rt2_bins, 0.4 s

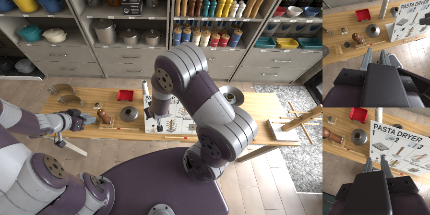R 399 -89 310, 54 3 -84, 14 -99 6, 26. L 397 209 386, 44 -41 -80, -69 -72 -1, 26. Base. Camera 8 -19 971, 50 -16 -85, -29 -96 0

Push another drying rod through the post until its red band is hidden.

0 154 191 84 125 142 214 183 128 128 128 128 128 128 183 128 128 128
